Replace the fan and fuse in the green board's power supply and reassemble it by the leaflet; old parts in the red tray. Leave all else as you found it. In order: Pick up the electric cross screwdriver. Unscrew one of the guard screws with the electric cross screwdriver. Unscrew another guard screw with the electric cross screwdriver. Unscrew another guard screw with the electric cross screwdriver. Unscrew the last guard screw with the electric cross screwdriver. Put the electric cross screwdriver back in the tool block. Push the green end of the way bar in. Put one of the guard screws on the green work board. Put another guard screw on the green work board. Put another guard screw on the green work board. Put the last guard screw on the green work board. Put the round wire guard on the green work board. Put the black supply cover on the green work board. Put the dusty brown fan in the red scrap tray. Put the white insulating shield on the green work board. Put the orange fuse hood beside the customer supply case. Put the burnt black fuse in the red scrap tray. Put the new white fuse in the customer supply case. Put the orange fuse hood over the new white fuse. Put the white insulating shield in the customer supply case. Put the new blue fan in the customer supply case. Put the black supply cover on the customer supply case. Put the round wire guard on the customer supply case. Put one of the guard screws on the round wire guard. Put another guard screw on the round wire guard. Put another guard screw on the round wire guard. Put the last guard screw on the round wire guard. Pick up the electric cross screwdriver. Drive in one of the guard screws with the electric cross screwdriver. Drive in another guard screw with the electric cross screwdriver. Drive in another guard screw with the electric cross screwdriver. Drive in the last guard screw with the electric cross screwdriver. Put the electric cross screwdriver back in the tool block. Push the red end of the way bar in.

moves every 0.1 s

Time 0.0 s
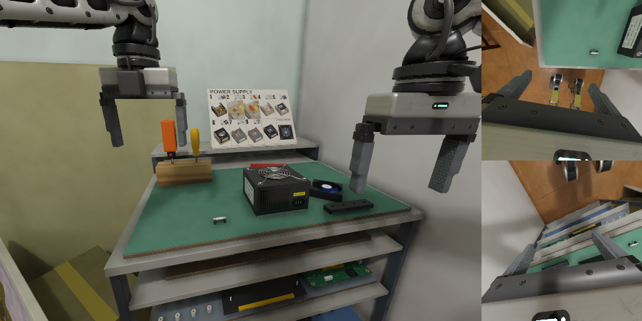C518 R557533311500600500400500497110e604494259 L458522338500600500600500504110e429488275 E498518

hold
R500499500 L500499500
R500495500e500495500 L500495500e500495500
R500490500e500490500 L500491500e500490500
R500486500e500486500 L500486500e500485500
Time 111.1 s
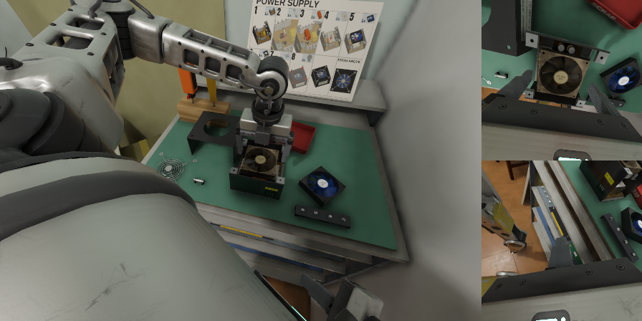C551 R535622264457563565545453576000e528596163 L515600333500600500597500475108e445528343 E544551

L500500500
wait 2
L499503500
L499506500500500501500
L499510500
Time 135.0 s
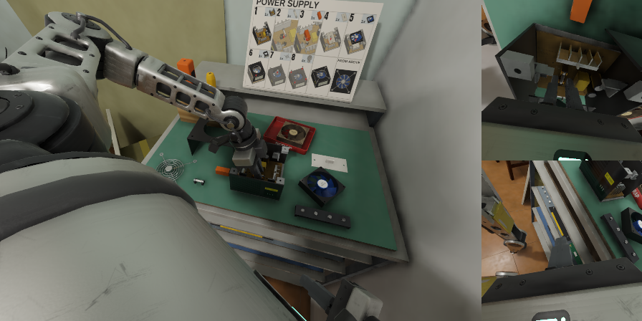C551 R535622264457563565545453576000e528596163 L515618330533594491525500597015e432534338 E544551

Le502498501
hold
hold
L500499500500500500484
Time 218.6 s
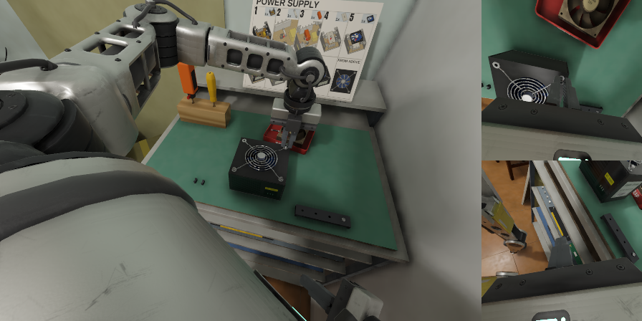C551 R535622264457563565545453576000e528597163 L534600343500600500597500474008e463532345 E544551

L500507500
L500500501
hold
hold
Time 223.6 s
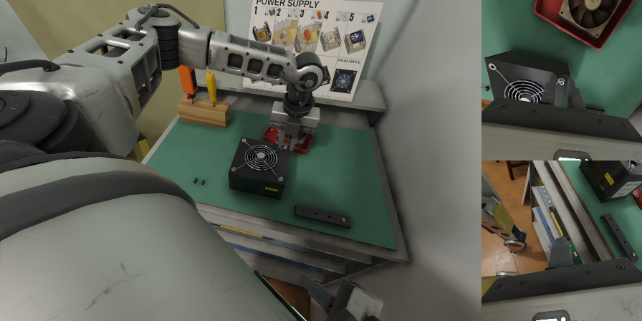C551 R535622264457563565545453576000e528596163 L534602343499600500597500474021e463533345 E544551

L500495500
L500488500
L504486494
L510488487
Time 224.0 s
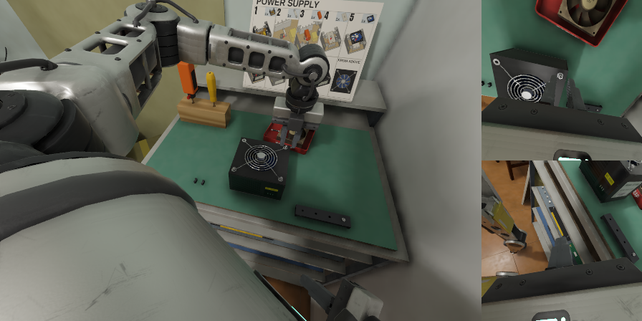C551 R535622264457563565545453576000e528596163 L534598342500600500597500474021e463532345 E544551

L518497477
L525506467
L527513463
L527515462
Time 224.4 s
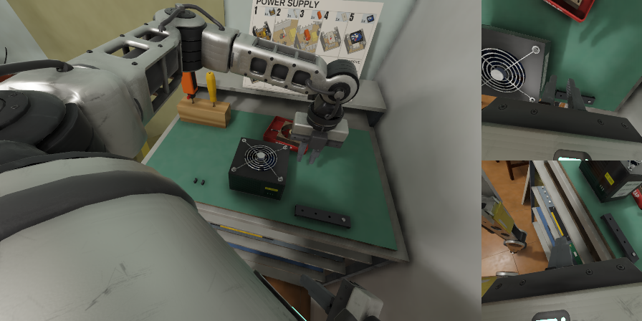C551 R535622264457563565545453576000e528596163 L545601327499600500597501474021e474533344 E544551

L527517462
L527518463
L527519464
L527519464
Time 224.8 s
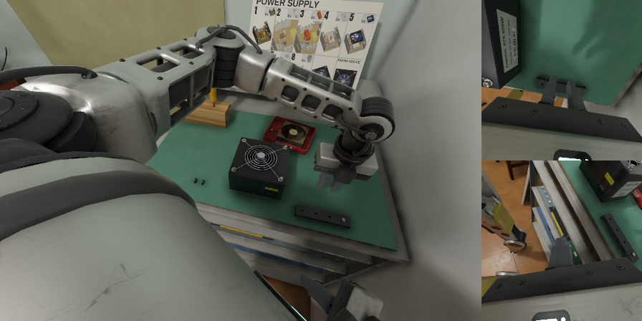C551 R535622264457563565545453576000e528596163 L557609310499600500597501474021e490539338 E544551

L525518465500499499500
L523518468e529510482
L518516475e524507484
L512512483
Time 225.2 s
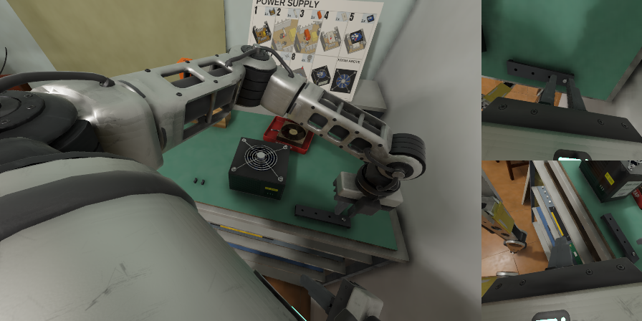C551 R534622264457563565546453576000e528596163 L566616298500600500597500475021e504543331 E544551

L506507492
hold
L500500500
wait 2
L500504499
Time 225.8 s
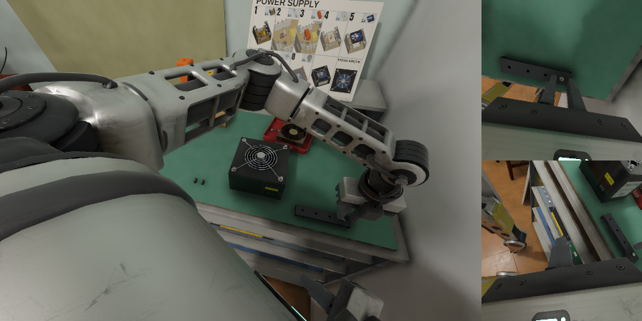C551 R535622264457563565545453576000e528596163 L567617297500600500597500475021e505544329 E544551

L500507498501501500500
L500508499
L500507500
hold
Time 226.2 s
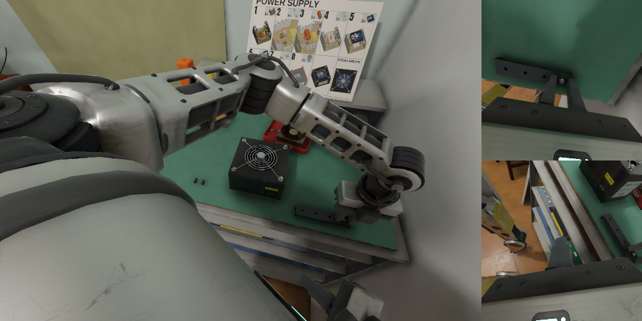C551 R535622264457563565545453576000e528596163 L567621296500600501597500474021e506546328 E544551

L500501500
hold
hold
L500500500500500500479
hold
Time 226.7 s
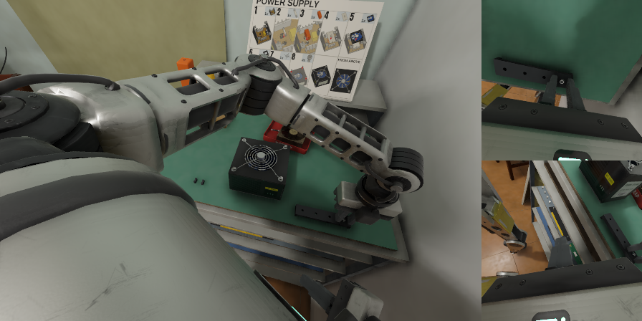C551 R535622264457563565545453576000e528596163 L567621296500600501597500474008e506546328 E544551

hold
hold
L500495500
L500486500
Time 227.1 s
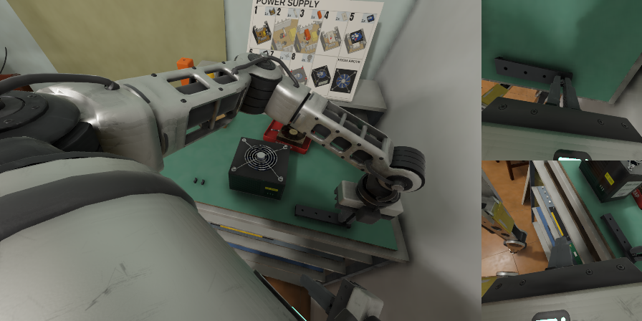C551 R535622264457563565545453576000e528596163 L567619296500600501597500474007e506545328 E544551

L496479504
L487476511
L478476520
L470478526
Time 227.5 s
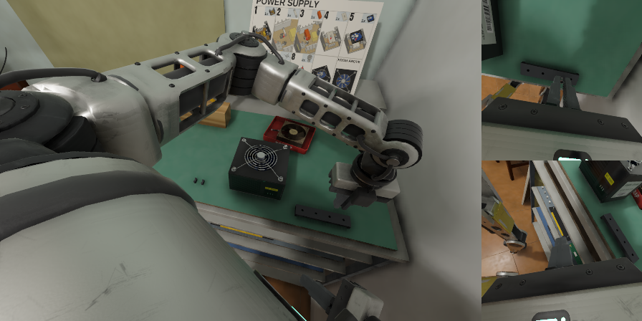C551 R535622264457563565546453576000e528596163 L560609302500600501597500474007e500539334 E544551

L466481530
L465483531
L464483531
L464485531
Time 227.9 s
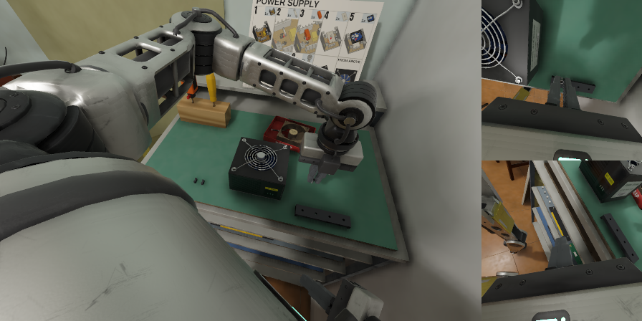C551 R535622264457563565545453576000e528596163 L544601316501600501597500474007e481534342 E544551

L464486532
L463486532
L463486532
L464488532
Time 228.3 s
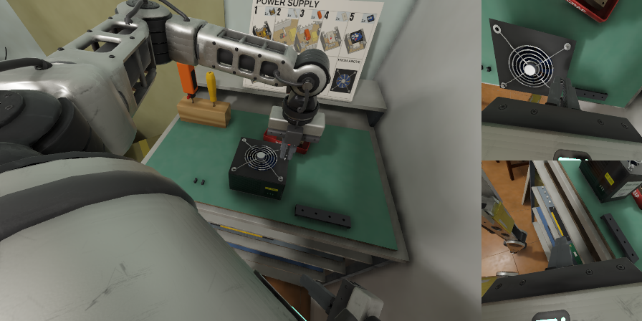C551 R535622264457563565545453576000e528596163 L528595331500600501597500474007e460531345 E544551

L464489533
L463490533
L463494532e462495490
L464498531e466496490
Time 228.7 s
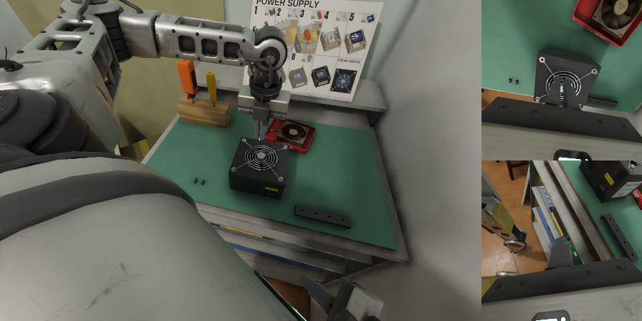C551 R535622264457563565545453576000e528597163 L512592345500600501597500474007e442529342 E544551

L470504526
L479512518
L488514511
L495510505
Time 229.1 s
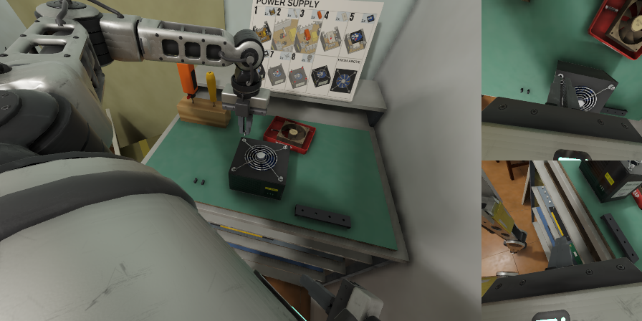C551 R535622264457563565545453576000e528596163 L504596352500600501597500474007e434530339 E544551

L500505501500500500500
hold
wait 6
L499501499
L499503498
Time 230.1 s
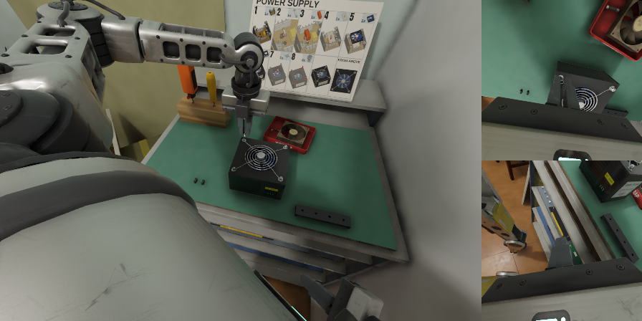C551 R535622264457563565545453576000e528596163 L504597352500600500597500474007e434530339 E544551

L499505497
L499505497
L499505498
L499505500
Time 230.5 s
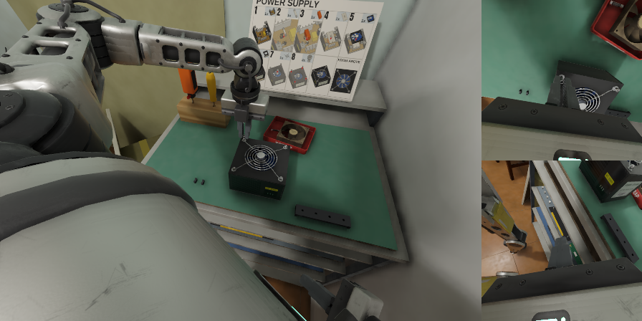C551 R535622264457563565545453576000e528596163 L503599351500600500597500474007e433531339 E544551

L500505500
L500506500
L500506500
L500504500
